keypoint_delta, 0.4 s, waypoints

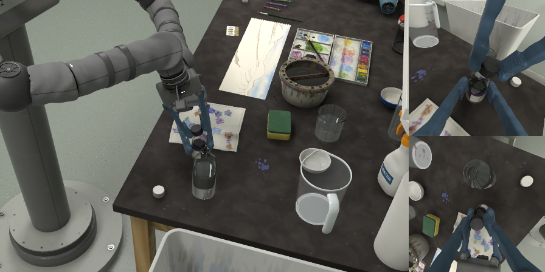R 6 905 963, 31 95 1, -90 29 -32, 28. L 16 978 969, 25 52 -82, -96 0 -29, 40. Camera 1042, 2 70 72, 100 -3 0

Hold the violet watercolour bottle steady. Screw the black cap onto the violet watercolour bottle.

R515502502463513489513495507 L500500500509499503491499498
